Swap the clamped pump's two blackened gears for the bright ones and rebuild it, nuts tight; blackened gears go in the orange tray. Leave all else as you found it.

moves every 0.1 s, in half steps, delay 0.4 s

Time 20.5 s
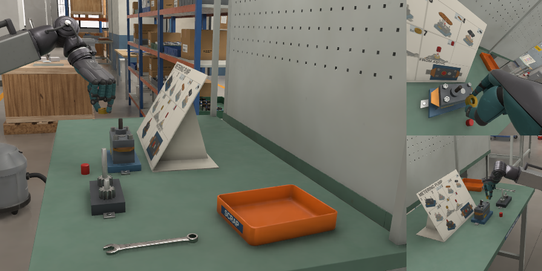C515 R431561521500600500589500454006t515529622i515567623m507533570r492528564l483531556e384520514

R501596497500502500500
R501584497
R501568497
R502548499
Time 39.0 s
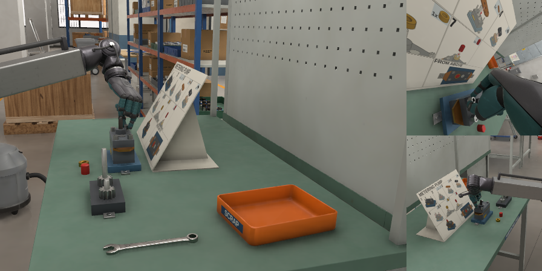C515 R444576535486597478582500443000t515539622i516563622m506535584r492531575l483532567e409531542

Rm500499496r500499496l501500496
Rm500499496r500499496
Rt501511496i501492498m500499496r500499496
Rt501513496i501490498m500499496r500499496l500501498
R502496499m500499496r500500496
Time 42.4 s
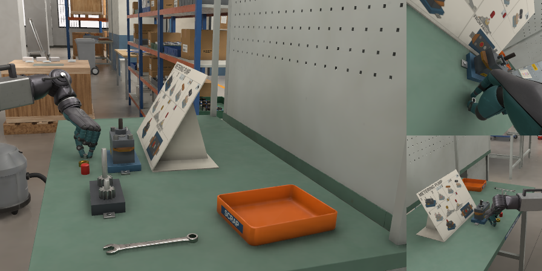C515 R414598532493597476595499468000t514539622i516563622m507533570r492529565l483531557e374551530

Rt500493500i499504500m500500501r500500501l500500501
R501498497t500488500i499506500m500502505r500500505l500499505
R501480497t500486501m500501510r500499506l500500509
R502458499501502502500t501490501i500502500m500502512r499502508l500500508
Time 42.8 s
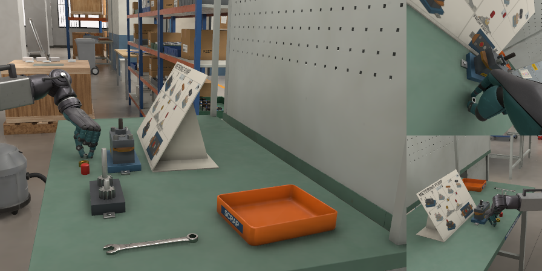C515 R414598532493597476595499468000t515538622i516564623m507533570r492529565l483531556e375551530

R503432498504504499500t500498500i500498500r499502506l500501508
R502412496506508498500t500502500m500501503r500502505
R504402495509512496500t500503500m499501503r500501503l500502505
R508400494511514495500i500499500m499501503r500501502l500501502
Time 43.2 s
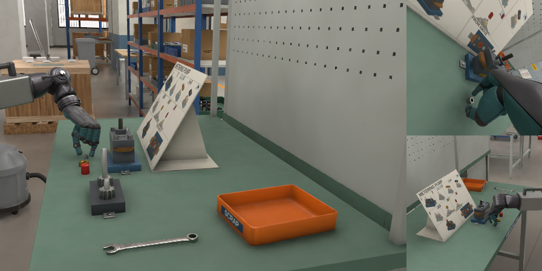C515 R414597532493597476595499468008t514529621i515569623m507534575r492529569l483530560e374550530

R526408481511514495500l500501502
R547422466513516494500m500501502l500500502
R568452450513516494500
R580480440513516494500
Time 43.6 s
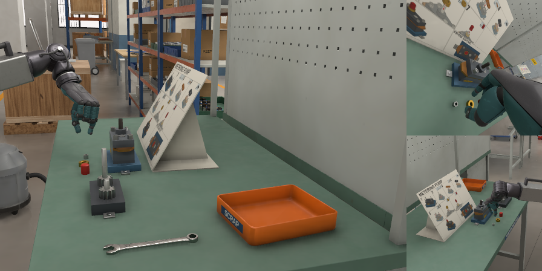C515 R414577532493598482592500462009t515527622i515568623m506535584r492531577l482532569e375535529

R583498433512514492500m500500501
R580508432510512493500
R566528440508510494500
R547546455506508494500
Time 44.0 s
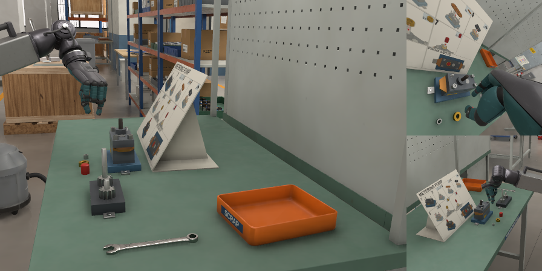C515 R425563524495600492587500452009t515528622i515567623m506536586r491532578l482532570e383522523

R526550473
R509542492501502497500
R501532497
R501524497
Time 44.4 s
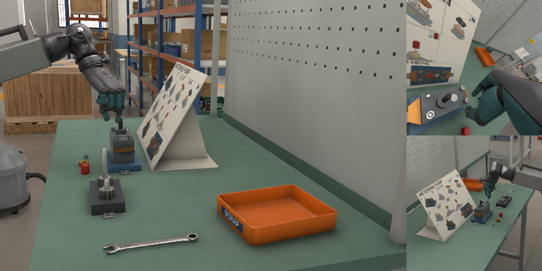C515 R440567512499600499583500444009t515528622i515567623m506536587r491532578l482532570e396523511

R502512499
hold
hold
hold
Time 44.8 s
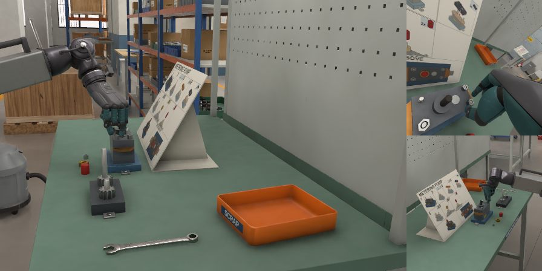C515 R442576510501600500582499443009t515528622i515567623m506536587r491532578l482532570e397531508

R479500494
R463498496
R485498517
R523500535
R550500514i501494500
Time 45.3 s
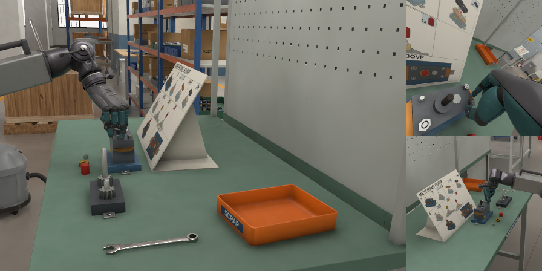C515 R442576510501600500582499443009t515528622i515567623m506536587r491532578l482532570e397532508

R555500478i501492499
R523500451i500498500
R484500451
R455500482
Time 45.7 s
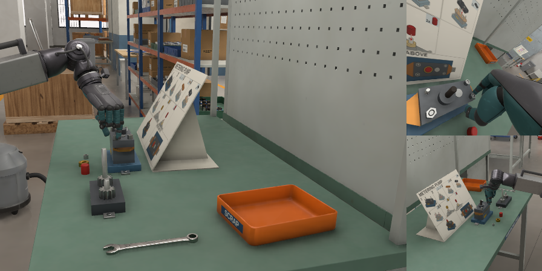C515 R439576511501600500582499443013t515528622i514574623m506536587r491532578l482532570e395532511

R448500515
R478500543t496503499
R518500545t499501500
R551500519
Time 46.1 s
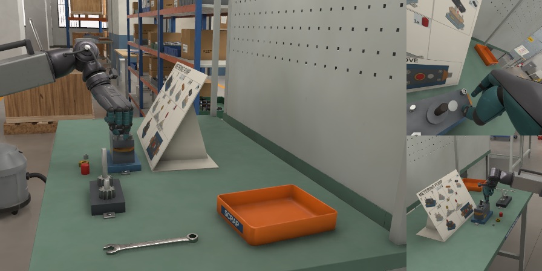C515 R444576507501600500582500443012t524524623i515566623m506536587r491532578l482532570e399532505

R554500481
R524500450
R483500449
R455500482
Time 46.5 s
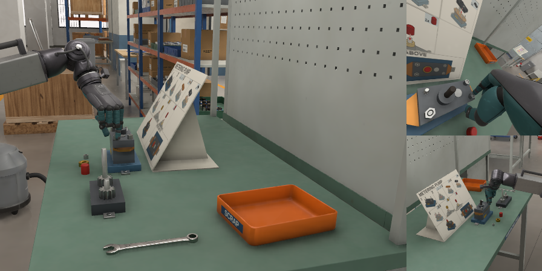C515 R440576512501600500582499442012t515528622i514572623m506536587r491532578l482532570e395532510

R449498517t493507498
R479500545
R518500545t500501500
R551500519
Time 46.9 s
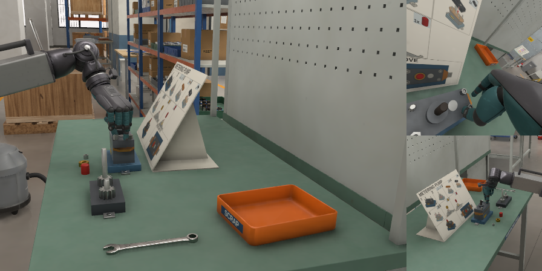C515 R444576507501600500582500443015t521522623i515567623m506536587r491532578l482532570e399532505

R556500480
R524500450
R483500449
R452500482
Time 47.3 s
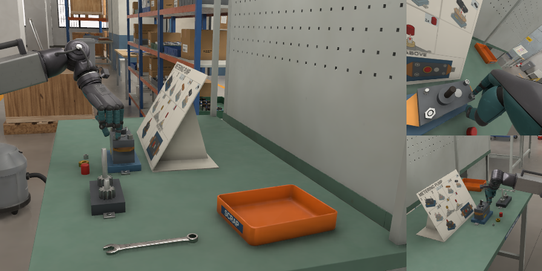C515 R439576511501600500582499442011t514529622i514572623m506536587r491532578l482532570e395532510

R448500515
R478500543t496504499
R521500546t499501499
R549500520
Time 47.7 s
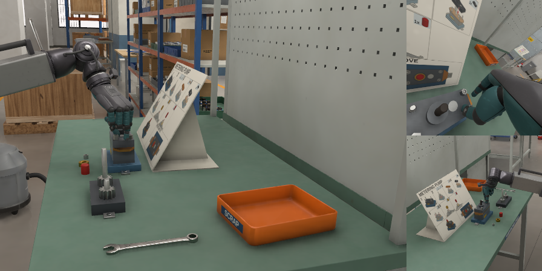C515 R444576507501600500582500443013t523524623i515567623m506536587r491532578l482532570e399532505

R554500481i501494500
R524500450i500499500
R485500448
R453500481
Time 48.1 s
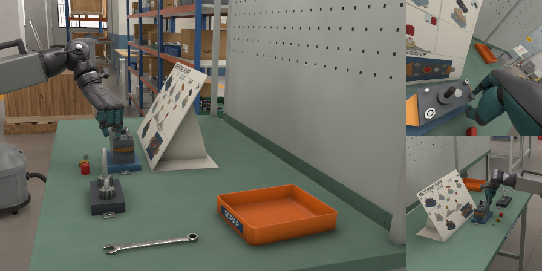C515 R440576512501600500582499442011t514528622i514572623m506536587r491532578l482532570e395532510

R445500515t492503500
R478500543t496504500
R519500547t499501500
R551500519
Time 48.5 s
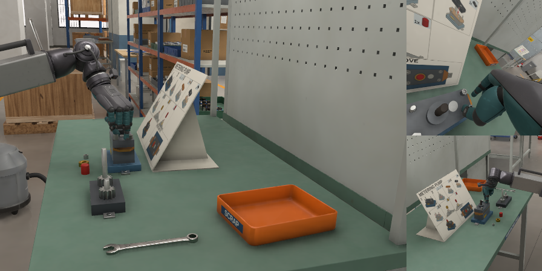C515 R445576507501600500582500443012t525525622i515567623m506536587r491532578l482532570e399532505

R556502480i501494500
R524500450i500498500
R483500449
R452498482
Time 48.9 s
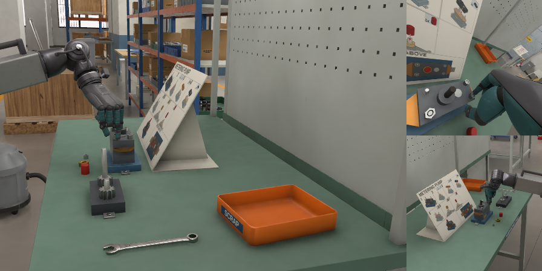C515 R440576512501600500582499442011t515528622i514572623m506536587r491532578l482532570e395532511

R447500514
R478500543t495503499
R519500547t499501500
R551500519501498502500i500498500
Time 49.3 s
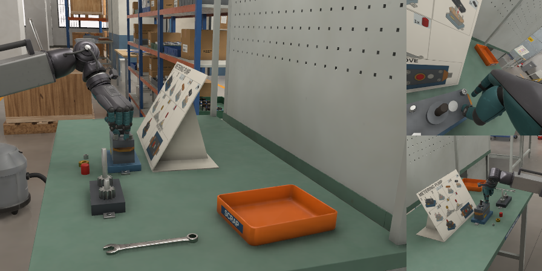C515 R446576508501600500582500443011t523526622i515567623m506536587r491532578l482532570e399532505

R554500481i501494499
R523500451i500498500
R483500449
R453500481i500501500
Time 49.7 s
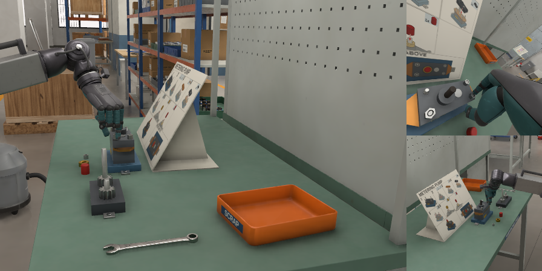C515 R440576512501600500582499442012t514528622i514572623m506536587r491532578l482532570e395532511

R451498516t493506498
R479500545t498503499
R519500547t500501500
R550500517
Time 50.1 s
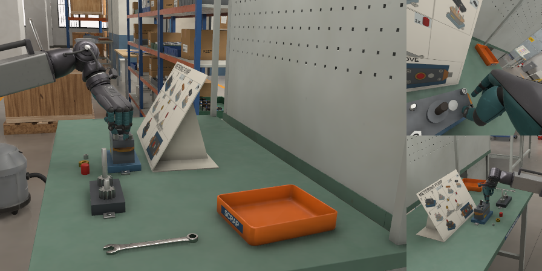C515 R444576507500600500582500443014t521523623i515566623m506536587r491532578l482532570e399532505

R555500478i501493499
R523500451i500498500
R483500449
R453500481
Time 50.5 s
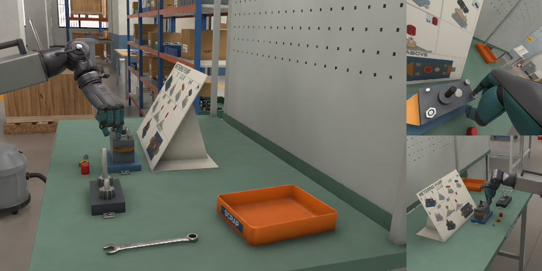C515 R440576513501600500582499443012t514528622i514573623m506536587r491532578l482532570e395532511

R448500515t493506498
R479500545
R516500549t500501500
R524500537
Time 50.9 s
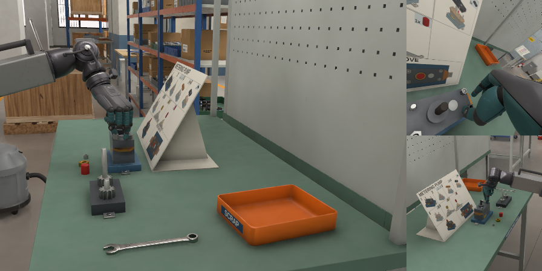C515 R445576508500600500582500443012t520524623i515567623m506536587r491532578l482532570e399532505

Ri501492499
hold
Ri500499500
R507500496i500501501
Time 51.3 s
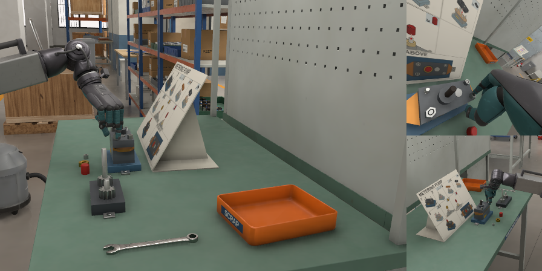C515 R439576511501600500582499443012t514529621i514574623m506536587r491532578l482532570e395532511

R530500480
R547500462
R522500450
R482500452
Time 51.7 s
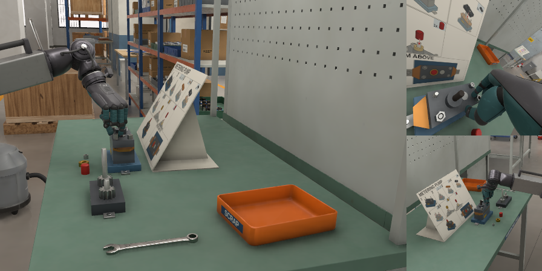C515 R441576515500600500582500443008t515528622i515566622m506536587r491532578l482532570e396532512

R452500482
R447500514
R478500543t495503499
R519500547t499501500
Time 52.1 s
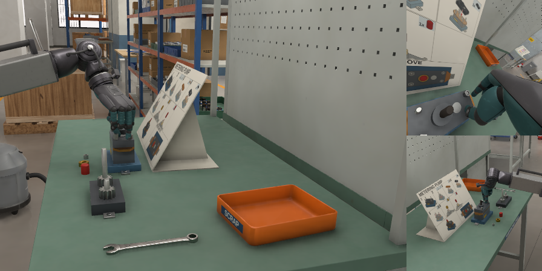C515 R446576509500600500582500443010t519527622i515567623m506536587r491532578l482532570e401532507

R549500520
R554500481i501494500
R523500451i500498500
R483500449
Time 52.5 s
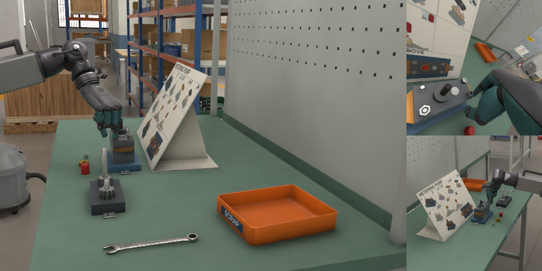C515 R438576510501600500582499443010t515528622i515570623m506536587r491532578l482532570e393533508

R453500481t497501499i500501500
R450498514t492506498
R478498543
R519500547t500501500
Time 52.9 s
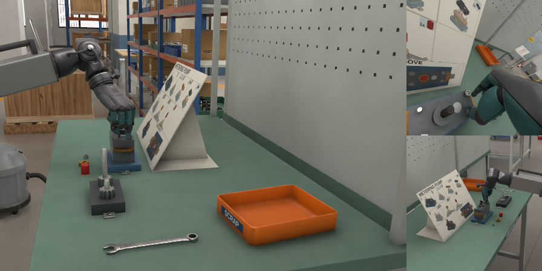C515 R446576509500600500582500443010t518527623i515566623m506536587r491532578l482532570e401532507

R550502517t501500500i501497500
R554502481i501494499
R523500451i500498500
R483498449
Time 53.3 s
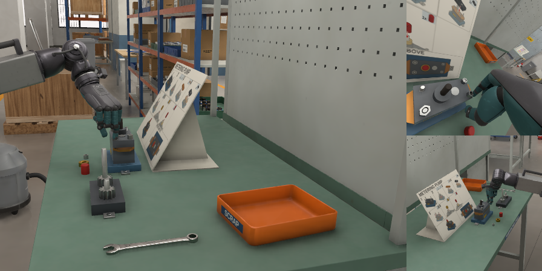C515 R438576510501600500582499443010t514528622i515570623m506536587r491532578l482532570e393532508

R453498481
R450500514t492506499
R479500545
R519500547t500501500
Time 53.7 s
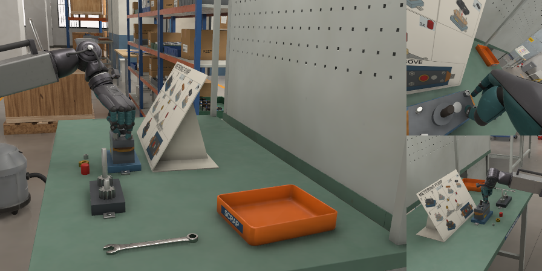C515 R446576509500600500582500443010t518527622i516566623m506536587r491532578l482532570e401532507

R551500519
R556500480i501494500
R524500450
R483500449
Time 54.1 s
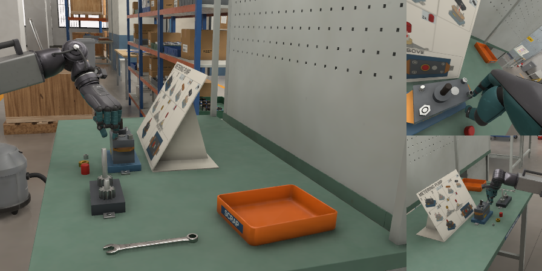C515 R438576510501600500582499443010t514528622i515570623m506536587r491532578l482532570e393533508

R452500482t497501500
R448500515t492505499i500501500
R479500545
R519500547t500501500
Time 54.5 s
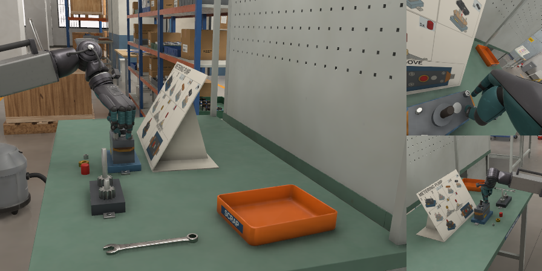C515 R446576509500600500582500443009t518527622i515567623m506536587r491532578l482532570e401532507

R550500517
R555500478t501500500i501494500
R523500451i500498500
R483500449
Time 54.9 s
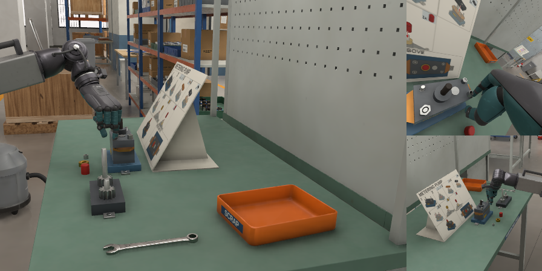C515 R438576510501600500582499443011t514528622i515570623m506536587r491532578l482532570e393533508

R453498481
R449498517t493506498
R479500545t498503499
R519500547
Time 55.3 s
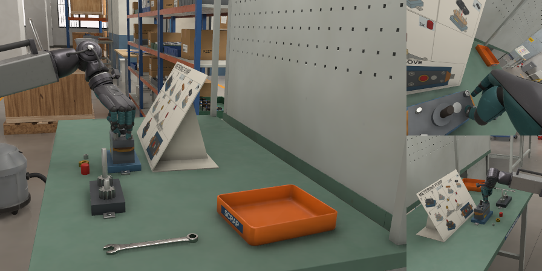C515 R446576509500600500582500443010t518527623i516567623m506536587r491532578l482532570e401532507

R550500517
R553500479i501494499
R524500450i500499500
R483500449
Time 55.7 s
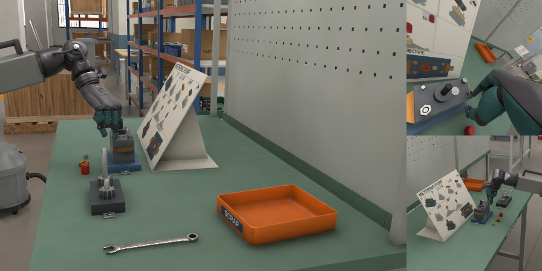C515 R438576510501600500582499443010t515528622i515570623m506536587r491532578l482532570e393532508

R453500481
R448500515t493505499
R479500545
R519500547t500501500
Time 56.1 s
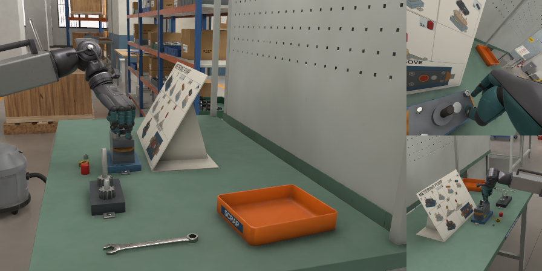C515 R446576509500600500582500443009t517527622i515566623m506536587r491532578l482532570e401532507

R550500517t501500500
R555500478i501494499
R524500450i500498500
R486500450i499500500
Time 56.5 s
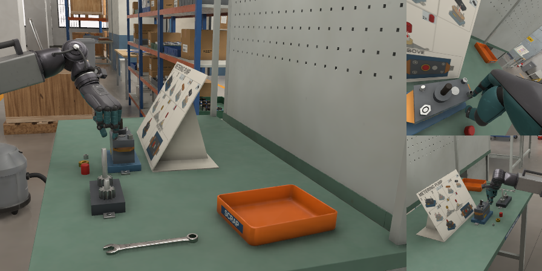C515 R438576510501600500582499443011t514528622i515570623m506536587r491532578l482532570e393532508

R465496473t497501500i500501500
R470494498t492506499
R491496518
R509500525
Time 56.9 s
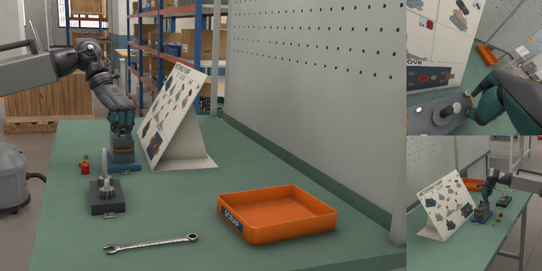C515 R447576510500600500582500443008t515528622i515566623m506536587r491532578l482532570e401532507

R511502517t501500500
hold
hold
hold
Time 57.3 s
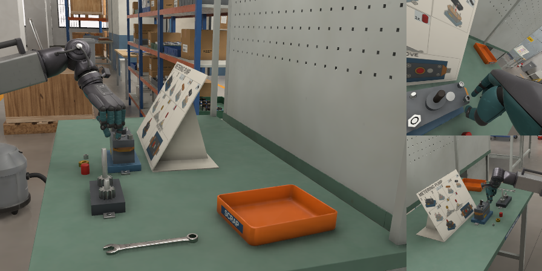C515 R441575507501600500582500443009t514528622i515567623m506536587r491532578l482532570e396532506

Rt500502500i500503500
Rt500505500i500499500
Ri500499500
Rt500505500i500499500
Rt500504500i500499500
Rt500504500
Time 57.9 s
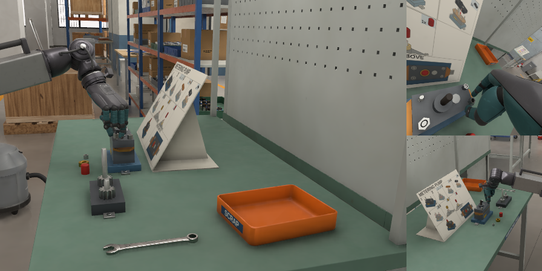C515 R442576510500600500582500443009t515529622i515567623m506536587r491532578l482532570e397532508

Rt500504500
Rt500499500i500499500
Ri500499500
Ri500498500
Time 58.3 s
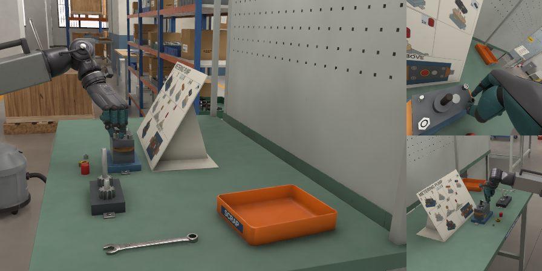C515 R442576510500600500582500443003t515534622i516566623m506536587r491532578l482532570e397532508

Ri500498500
Ri500498500
Ri501496500
Ri501495499
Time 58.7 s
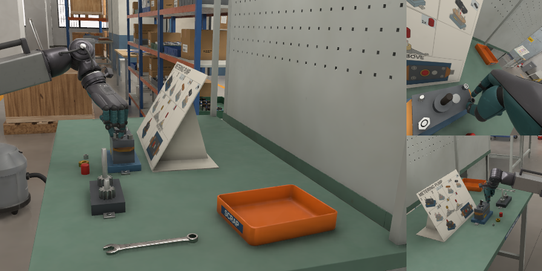C515 R442576510500600500582500443002t515535622i516565623m506536587r491532578l482532570e397532508

hold
Ri500496499
Rt500504499i500498500m500500499
Rt501509497i501493499m500499496r500499496l501500498
Rt501513495i502489497m500498496l502499496
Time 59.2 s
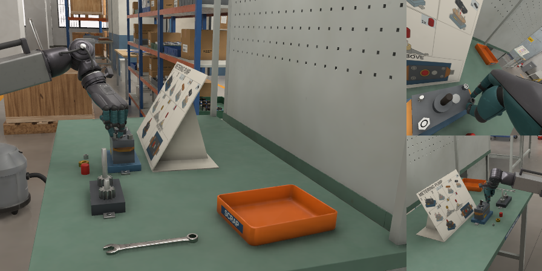C515 R442576510500600500582500443000t515534622i516562622m506536587r491532578l482532570e397532508

Rt501511496m500498496r500499496
Rt501512496i501488497m501498496r500499496l502499496
Rm501498496r500499496l501499496
Rm500499496r500499496
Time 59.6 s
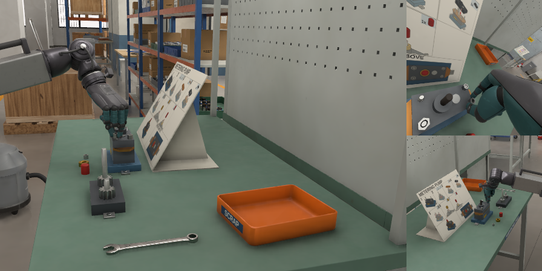C515 R442576510500600500582500443000t515535622i516560622m506536586r491532578l482532570e397532508

Rt502512496i502489497m500499496r500499496l501500496
R501498497m500499496r500499496
R501496497m500499496r500499496l501500497
R502496499m500499496r500499496l500500498
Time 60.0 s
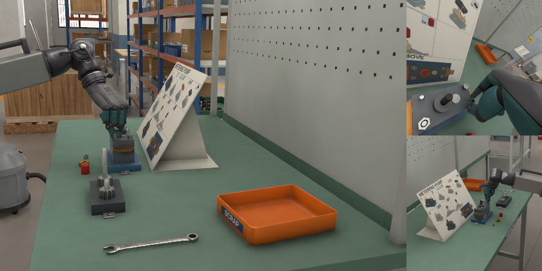C515 R442576510500600500582500443000t515536622i516559622m507534581r492530574l483530565e397532508

R502496499
R502496499t502513495m500500497r500500496l500501498
R501494497
R501494497
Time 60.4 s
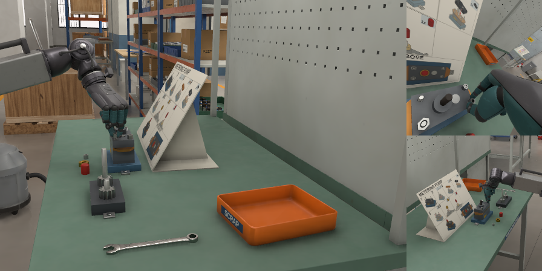C515 R442576510500600500582500443000t515536622i517558622m507532576r492529570l483530561e397532508

R502492499m500501498r500500497
R502490499
R502484499
R494466506
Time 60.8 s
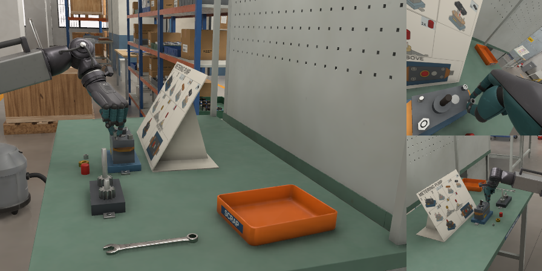C515 R442575510500600500582500443000t515535622i517558622m507532572r492529566l483531557e397531508

R484450520
R463454546
R443470569
R429486578
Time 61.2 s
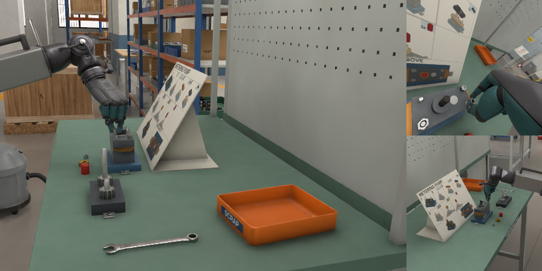C515 R442572510500600500582500443000t515535622i517558622m507533570r492529564l483531557e397529508

R425496579t503513495
R423504575
R424514570
R436544555
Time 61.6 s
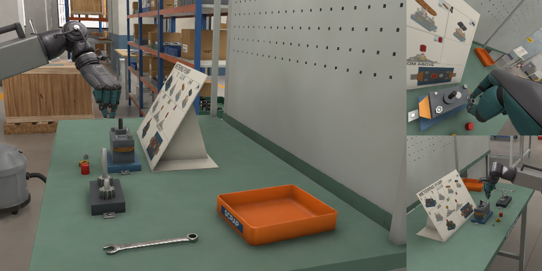C515 R434563519501600500582499443000t515535622i517558622m507533570r492529564l483531557e391521516

R453576538
R474600519
R492606506
R501600497
